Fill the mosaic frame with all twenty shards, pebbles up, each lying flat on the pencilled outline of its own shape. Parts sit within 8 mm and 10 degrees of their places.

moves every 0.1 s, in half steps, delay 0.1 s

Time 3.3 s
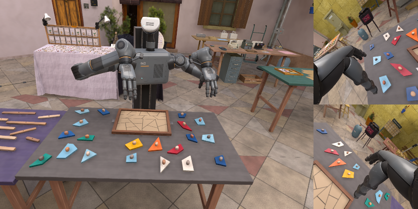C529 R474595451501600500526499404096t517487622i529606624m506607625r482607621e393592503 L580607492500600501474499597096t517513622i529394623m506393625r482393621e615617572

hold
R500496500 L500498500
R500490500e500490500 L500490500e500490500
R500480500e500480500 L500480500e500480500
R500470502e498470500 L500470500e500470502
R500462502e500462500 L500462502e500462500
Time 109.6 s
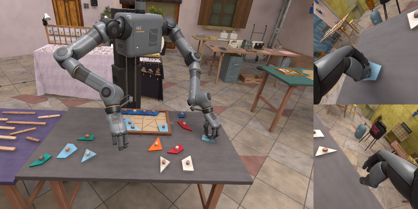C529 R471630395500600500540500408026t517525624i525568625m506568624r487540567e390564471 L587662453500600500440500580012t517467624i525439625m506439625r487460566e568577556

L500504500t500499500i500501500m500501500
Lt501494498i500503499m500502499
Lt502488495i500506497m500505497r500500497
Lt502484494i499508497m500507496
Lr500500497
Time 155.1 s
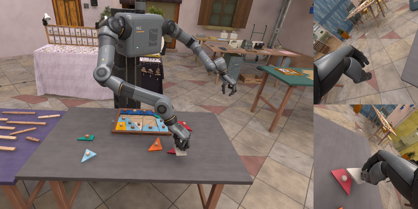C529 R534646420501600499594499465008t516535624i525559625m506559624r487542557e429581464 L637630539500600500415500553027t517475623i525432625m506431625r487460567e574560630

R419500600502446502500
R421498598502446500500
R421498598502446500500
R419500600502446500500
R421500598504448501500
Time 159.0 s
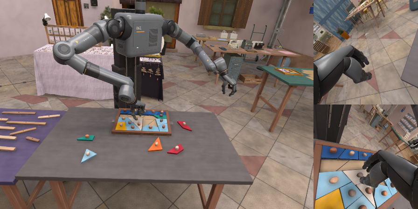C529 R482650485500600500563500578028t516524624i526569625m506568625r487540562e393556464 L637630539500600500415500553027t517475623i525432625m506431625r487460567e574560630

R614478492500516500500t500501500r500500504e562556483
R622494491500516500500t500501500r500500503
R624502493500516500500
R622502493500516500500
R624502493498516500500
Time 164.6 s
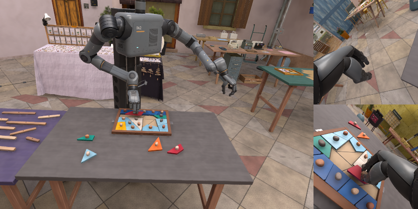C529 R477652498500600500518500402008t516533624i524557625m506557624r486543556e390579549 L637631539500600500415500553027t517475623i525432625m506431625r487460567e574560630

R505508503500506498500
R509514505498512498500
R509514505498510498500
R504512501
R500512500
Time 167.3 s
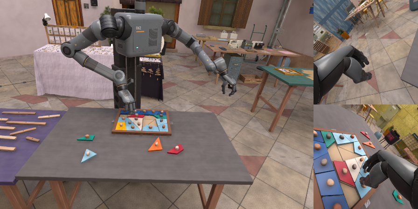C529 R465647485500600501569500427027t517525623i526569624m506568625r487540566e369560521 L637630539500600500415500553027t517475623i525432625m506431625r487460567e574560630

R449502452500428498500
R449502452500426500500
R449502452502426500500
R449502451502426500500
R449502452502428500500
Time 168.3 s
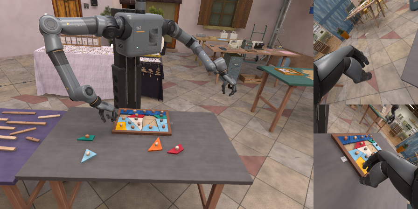C529 R437647459501600500585499553027t517525624i526569624m506568625r487540567e377530476 L637631539500600500415500553027t517475623i525432625m506431625r487460567e574560630

R447504455500426502500
R449504454502426502500
R447504455502426502500
R449506454500426500500
R454510460500432500500
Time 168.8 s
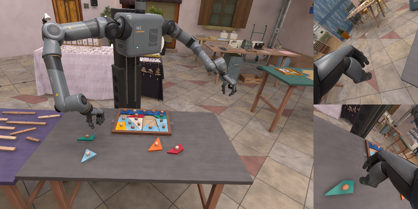C529 R422647445501600500533500594027t517525624i526569624m506568625r487540567e382538469 L637631539500600500415500553027t517475623i525432625m506431625r487460567e574560630

R461516467500444502500
R475528481500462502500
R489536493500480500500
R498526500500492500500
hold
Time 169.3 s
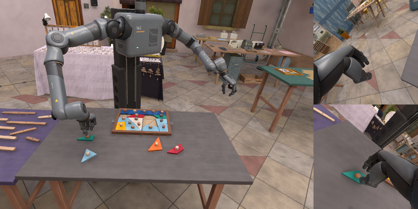C529 R416653440500600500503500600027t517525624i526569624m506568625r487540567e386546467 L637631539500600500415500553027t517475623i525432625m506431625r487460567e574560630

R502502502
hold
hold
hold
R492522499t500506500i500496500m500495500
R486540498
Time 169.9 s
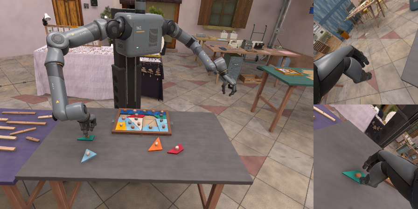C529 R416655440500600500503500600025t517526624i525568624m506567625r487540567e387548467 L637631539500600500415500553027t517475623i525432625m506431625r487460567e574560630

R490540499t500506500i500496500m500495500
R496526501t500506500i500496500m500495500
R498514500t500505500i500496500m500495500
R500508500t500501499i500496500m500495500
Rt500500499i500495500m500495500
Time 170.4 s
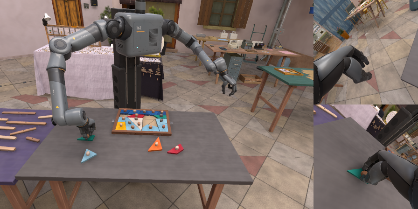C529 R415660440500600500503500600013t517532624i525563625m506560625r487540567e388552467 L637631540500600500415500553027t517475623i525432625m506431625r487460567e574560630

Ri500495500m500499500
Ri500495500m500501500
R498508498498500500500i499494500
Ri499493500
Ri499492499
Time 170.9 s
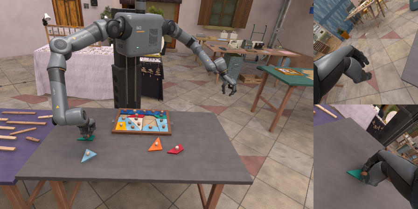C529 R415660440499600500503500600012t516529624i524557626m506559625r487540567e388552467 L637631540500600500415500553027t517475623i525432625m506431625r487460567e574560630

Rt501507498i500497498m500498499
R499510496t501513497i500495497m500495498r500500498
R500506498t502519495i499493497m500493497r500500497
R500482500t502518495i499491497r500500497
R501454504500504498500r500500497
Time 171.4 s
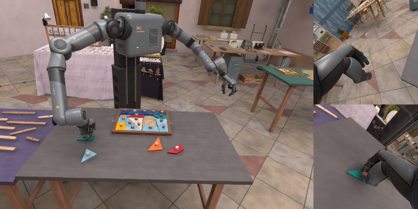C529 R415660440499600500503500600008t516532624i524557625m506556624r487540564e388551467 L637631539500600500415500553027t517475623i525432625m506431625r487460567e574560630

R508430515500524498500m500494497r500500497
R520428532500546500500r500500497
R528454543500562500500
R533484546500570500500r500500497
R535498546502574500500
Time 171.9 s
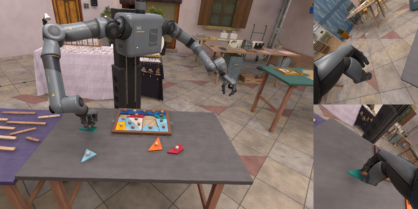C529 R419646447499600499538501593008t516532624i524557625m506556624r487540560e380534471 L637631539500600500415500553027t517475623i525432625m506431625r487460567e574560630

R535500546502574498500
R535498548500574498500r500501499
R535498550498576500500e483456526
R535500550500576500500
R535500550500574500500t503516495r500501499
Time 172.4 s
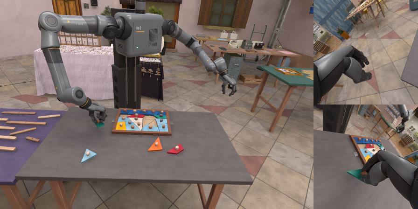C529 R429646459499600500588500548008t516532624i524557625m506556624r487541558e376524477 L637631539500600500415500553027t517475623i525432625m506431625r487460567e574560630

R533500548498574500500
R531500546498572500500
R523498537498560500500
R520498528498546500500
R517498524500538500500
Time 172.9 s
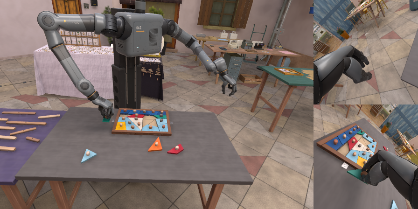C529 R436646471499600500599501489008t517532624i524557625m506556624r487542557e365529498 L637630539500600500415500553027t517475623i525432625m506431625r487460567e574560630

R519498522500538498500
R517500522498538498500e490534562
R517500524498536500500e497524535
R517504532500540500500e498514518
R520502532500544498500e498512516
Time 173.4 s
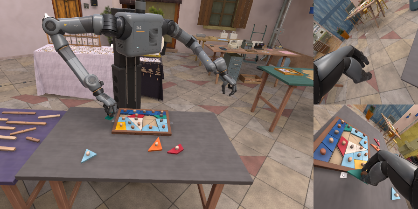C529 R441647478499600500589501454008t517532624i524557625m506556624r487542557e363535511 L637631539500600500415500553027t517475623i525432625m506431625r487460567e574560630

R527498535500552498500
R532498544502566498500
R533498550500572500500
R533498548500572500500e520574586
R533498546500572500500e528576559
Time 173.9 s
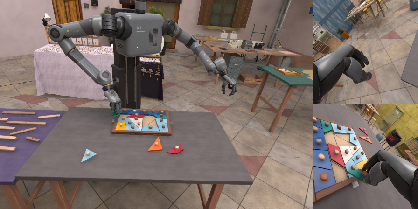C529 R450646489501600500548500412008t517532624i524557625m506556624r487542557e365548527 L637631539500600500415500553027t517475623i525432625m506431625r487460567e574560630

R532502544500570500500e536580541
R527510537500560502500e543576549
R520520532500548502500e546566558
R513526520500528502500e536544540
R505528509
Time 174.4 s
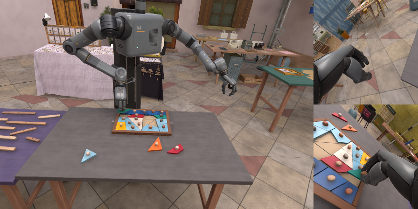C529 R456649498500600500503500400008t517532624i524557625m506556624r487542557e375566540 L637631539500600500415500553027t517475623i525432625m506431625r487460567e574560630

R500518500
hold
R498500498500500500500
hold
R500500502
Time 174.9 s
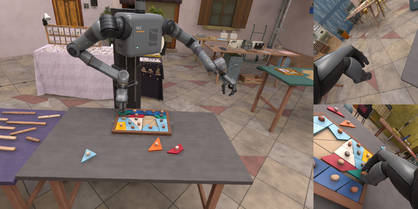C529 R456652498500600500501500400008t517532624i524557625m506556624r487542557e376567540 L637631539500600500415500553027t517475623i525432625m506431625r487460567e574560630

R506508501500500498500
R512516500
R510516501
R504512499
R500512500
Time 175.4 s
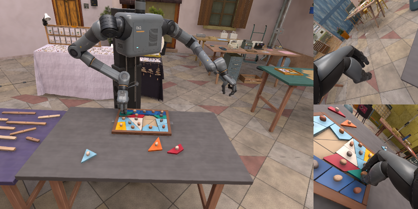C529 R458656498501600500501500400008t517532624i524557625m506556624r487542557e377570540 L637631539500600500415500553027t517475623i525432625m506431625r487460567e574560630

R500510500
R500512500
R500512500
R500510500
R500506500
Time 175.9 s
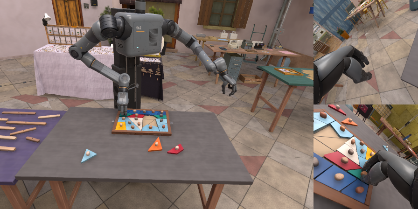C529 R458659498501600500501500400008t517532624i524557625m506556624r487542557e378571540 L637631539500600500415500553027t517475623i525432625m506431625r487460567e574560630

hold
hold
R500502500t501512496i499493497m500496498r500501500
Rt500504499i500498499m500498499r500501500
R500502500t500499500i500501500m500501500r500499500
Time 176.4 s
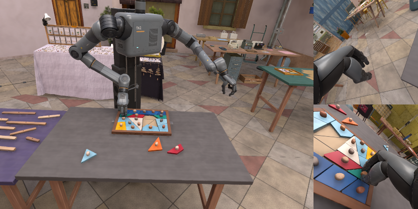C529 R458659498501600500501500400008t516532624i524557625m506556624r486543557e378571540 L637631539500600500415500553027t517475623i525432625m506431625r487460567e574560630

Rt500499500i500501500m500501500r500499500
Rt500499500i500502500m500502500
R500498500t500498500i500503500m500503500
R498474498500502500500t500495500i501508500m500507500r500500502
R495448491500506500500t501492500i501511500m500509501r500499505
R485440462500518502500t501496500i501508500r500499505e493488507
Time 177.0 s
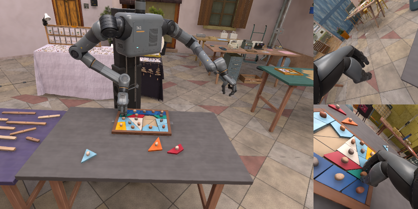C529 R458655498501600500500500400020t516527624i525563625m506563624r487542558e377569541 L637631539500600500415500553027t517475623i525432625m506431625r487460567e574560630

R474448429500534502500t500499500i500503500m500504500r500499506e505506505
R467470406500544502500t500502500r500499505e521526505
R464492396500550500500e536544501
R463502392498550500500r500500502e545556492
R461502392498550502500e552564483
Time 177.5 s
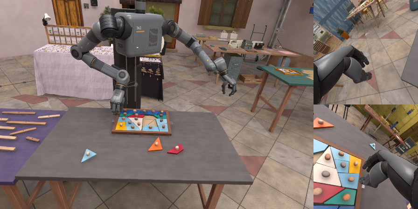C529 R451647476501600500465501406027t517525624i525568625m506568624r487540566e383576541 L637631539500600500415500553027t517475623i525432625m506431625r487460567e574560630

R461502390500552502500e558568470
R463502390500552500500e563566457
R463502390498552500500e565562447
R463502390498552502500e566558434
R463502392498550502500e566550422
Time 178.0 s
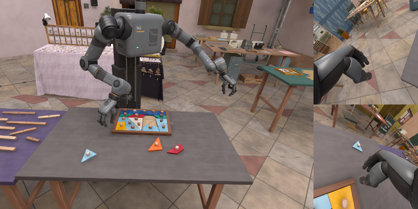C529 R440647447501600500426501433026t517525624i525568625m506568624r487540566e400593529 L637631539500600500415500553027t517475623i525432625m506431625r487460567e574560630

R463502392498550502500e565540412
R463504390500552502500e565530402
R463504392500550502500e563518397
R467508406498544502500e554506408
R473514421498536500500e546498421
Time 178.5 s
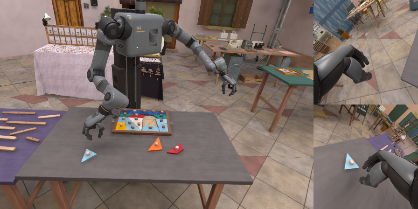C529 R431648418500600501404500473026t517525624i525568625m506568624r487540566e416600504 L637631539500600500415500553027t517475623i525432625m506431625r487460567e574560630

R483522452498522500500e529496450
R491528477498510500500
R497520494
R500506498
hold
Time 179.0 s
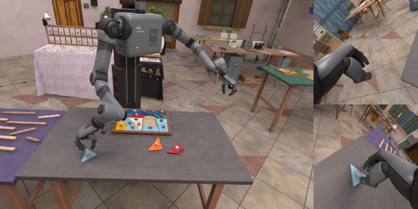C529 R428653409500600500401500488026t517525624i525568625m506568624r487540566e421599497 L637631539500600500415500553027t517475623i525432625m506431625r487460567e574560630

R500500500
R500504500t500503500i500497500m500498500
R499522496500502502500t500506500i499495500m500496500
R499538490i499494500
R499536492t500505500i499494500m500496501
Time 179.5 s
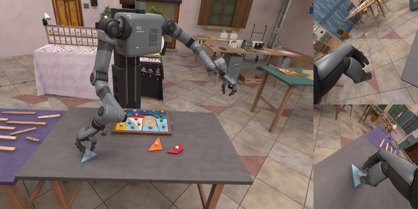C529 R427658408499600500401499488018t517530624i525564625m506565624r487540566e422599496 L637631539500600500415500553027t517475623i525432625m506431625r487460567e574560630

R500526498t500505500i499494500m500496501
R500514500t500505500i499494500m500495500
R500506502t500500499i500499499m500494499
Ri500499499m500494499
Rt501506499i500495499m500499500
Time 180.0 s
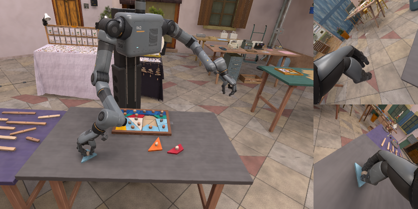C529 R428661407500600500401499488011t517532623i525560625m506559625r487540566e423599495 L637631540500600500415500553027t517475623i525432625m506431625r487460567e574560630

Rt501513497i499492498m500498498r500500498
Rt502518495i499490497m500495497r500500497
R498506500t502518494i499490497m500493497r500500497
Rr500500497
Rr500500497
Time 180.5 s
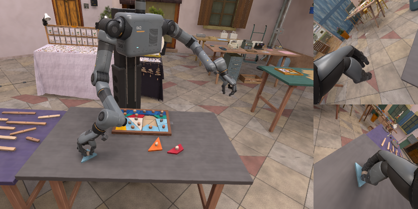C529 R428661407500600500401500488008t516534623i525559625m506559624r487540563e423599495 L637631539500600500415500553027t517475623i525432625m506431625r487460567e574560630

Rr500500497
R498502502
R498480500r500500497
R502452502502498500500
R518430514500480498500
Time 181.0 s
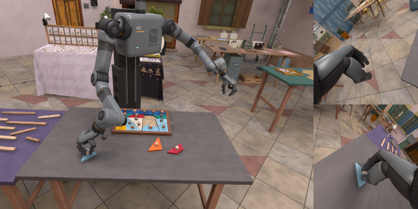C529 R428656407500600500401500488008t516534623i525559625m506559625r487540558e422599496 L637631539500600500415500553027t517475623i525432625m506431625r487460567e574560630

R535430532500458500500i499489496r500501499e455500542
R547454548500442500500e443496554
R556484553500434500500e441492559
R560500554502428500500r500501499e441486557
R560502552502426500500e440480549
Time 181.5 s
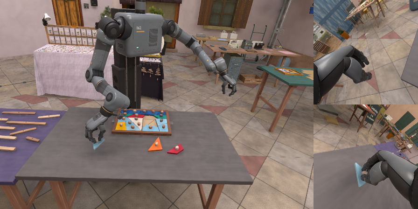C529 R442646420499600500424499434008t516534623i525559625m506559625r487542557e408598509 L637631539500600500415500553027t517475623i525432625m506431625r487460567e574560630

R560500554502428498500e439474541
R560500554500428498500e440470531
R560500554500428498500e442466520
R560500552502428498500e445462510
R560500552502428498500e448460501
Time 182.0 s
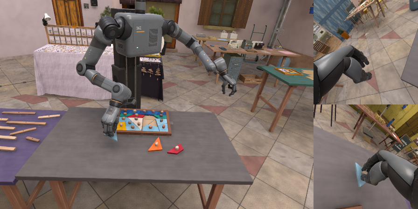C529 R458646435500600500481500402008t516534623i525559625m506559625r487542557e393590516 L637630539500600500415500553027t517475623i525432625m506431625r487460567e574560630

R560502552500428500500e452460490
R560502554500428500500e457460480
R560500554502428498500
R560500554502426498500
R562502552502426498500
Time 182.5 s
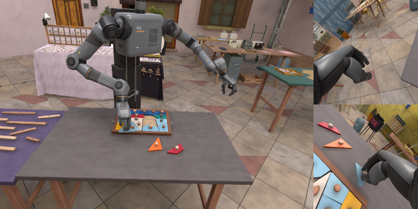C529 R472646449500600499540500409008t516534623i525559625m506559625r487542557e382580510 L637631539500600500415500553027t517475623i525432625m506431625r487460567e574560630

R561500550502428498500
R562500552502428500500
R562500552502428500500e504466411
R562500552502426498500e515466403
R561500550502426498500e529468401
